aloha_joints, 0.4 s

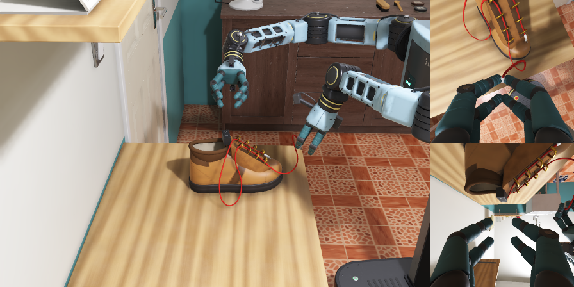R joints 85 37 -85 64 -34 55 18, 636 -76 247, 20 89 -41, -98 22 0, 30, tips 18 -23 131, 19 23 131, -19 23 131, -19 -23 131. L joints 107 42 -103 122 -97 71 -41, 447 82 174, 31 -13 -94, -53 -85 -6, 1, tips 18 9 130, 19 -8 130, -19 -5 129, -19 6 129. Torso joints 672. Base. Camera 798 1208 875, -8 -85 -51, -100 10 0
[1.869, 0.736, -1.797, 2.129, -1.689, 1.248, -0.716, 0.01, 0.018, 0.009, 0.130, 0.019, -0.008, 0.130, -0.019, -0.005, 0.129, -0.019, 0.006, 0.129, 1.489, 0.654, -1.492, 1.113, -0.596, 0.963, 0.313, 0.27, 0.018, -0.023, 0.131, 0.019, 0.023, 0.131, -0.019, 0.023, 0.131, -0.019, -0.023, 0.131, 0.672, 0.000, 0.000, 0.000]

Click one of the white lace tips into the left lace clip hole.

[1.843, 0.596, -1.777, 2.025, -1.965, 1.125, -0.425, 0.00, 0.018, -0.001, 0.125, 0.021, 0.009, 0.121, -0.019, 0.008, 0.122, -0.019, -0.008, 0.122, 1.483, 0.652, -1.486, 1.104, -0.590, 0.971, 0.301, 0.27, 0.018, -0.023, 0.131, 0.019, 0.023, 0.131, -0.019, 0.023, 0.131, -0.019, -0.023, 0.131, 0.672, 0.000, 0.000, 0.000]
